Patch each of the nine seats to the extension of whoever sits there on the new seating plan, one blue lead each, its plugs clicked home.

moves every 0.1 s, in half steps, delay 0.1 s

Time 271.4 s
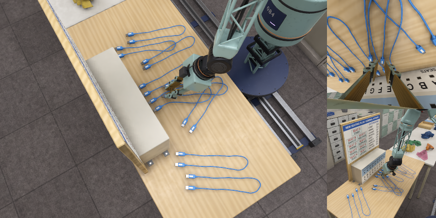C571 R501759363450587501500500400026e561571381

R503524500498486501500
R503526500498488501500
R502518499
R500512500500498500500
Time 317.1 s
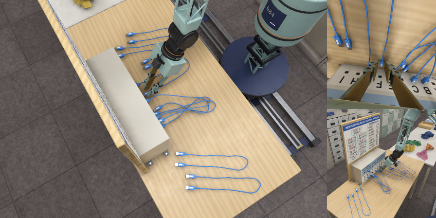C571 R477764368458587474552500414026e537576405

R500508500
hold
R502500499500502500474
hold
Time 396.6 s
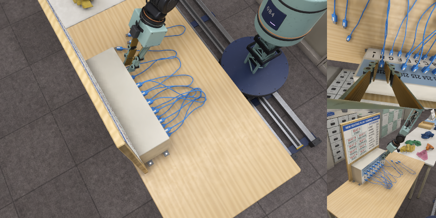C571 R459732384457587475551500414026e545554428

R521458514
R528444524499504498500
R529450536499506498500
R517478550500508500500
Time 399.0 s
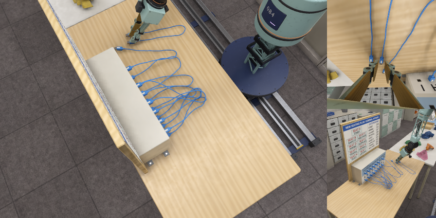C571 R457759438451587490519500402026e523570451

R501526502
R501530502
R500522500
R501514502
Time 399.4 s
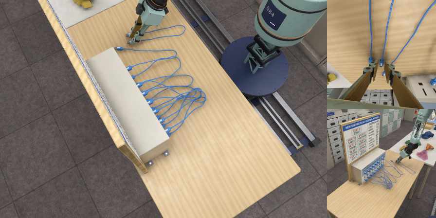C571 R457764439451587490520500402026e520575451

R500510500
hold
hold
R500500500500500500474
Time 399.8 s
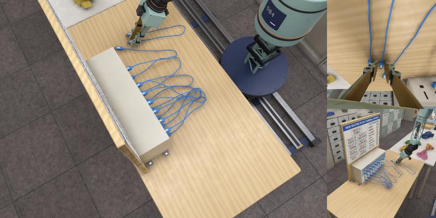C571 R457765439451587490520500402026e519576451

hold
hold
hold
hold
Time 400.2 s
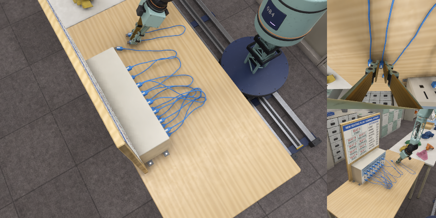C571 R457765439451587490520500402015e519576451

hold
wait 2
R499482496
R500466487500498500500
R504462462500490500500
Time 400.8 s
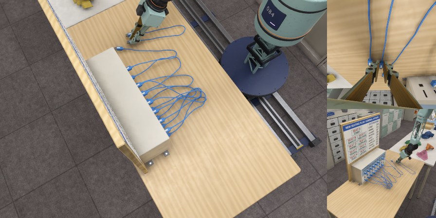C571 R457762438451586490520500402015e521573451

R503470435500484500500
R504478412500476500500
R507480400500470500500
R507486397499470498500
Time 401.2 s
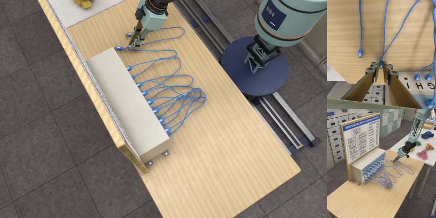C571 R458756421453587483535501406015e526569443

R505486401497472500500
R505488414497476500500
R505490426497482500500
R505496444
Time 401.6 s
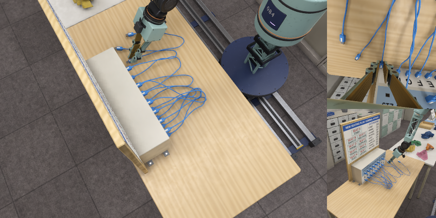C571 R459754402457587476550501413015e530568434

R501504462497496500500
R495510476
R490512487
R491506494
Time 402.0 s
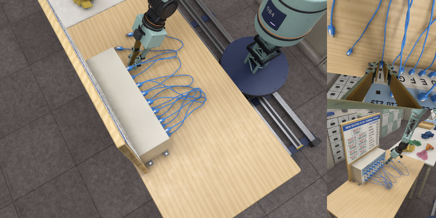C571 R458755396457587475551500414015e529570431

R493504498
hold
R500502500498500501500
hold
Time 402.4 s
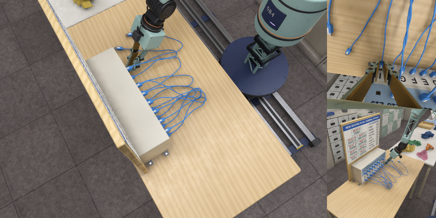C571 R457756396457587474551500414015e529571431

hold
hold
R496498498
R492498496
R491500494
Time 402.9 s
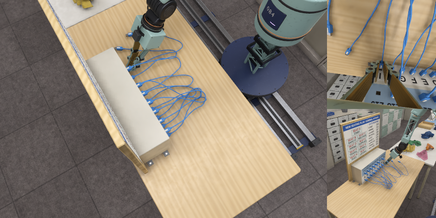C571 R457756396457586474552500414015e529571431

R488500491
R486500491
R480498490
R479500488
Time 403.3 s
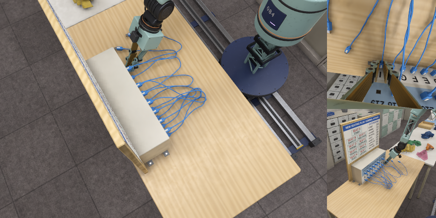C571 R454756394458587474552500414015e528571430

R478500487
R479500488
hold
hold
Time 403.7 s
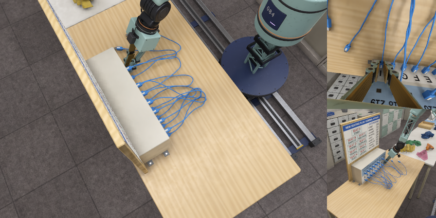C571 R453756393459588475551500414015e528572430

R492498496
R498498501498500504511
R500498500
R500498500
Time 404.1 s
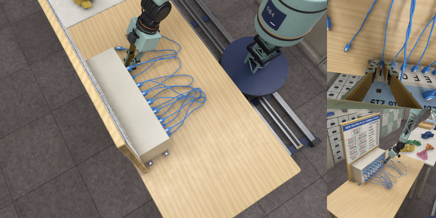C571 R453756393458587475552500414015e528572430

hold
hold
hold
R501496502
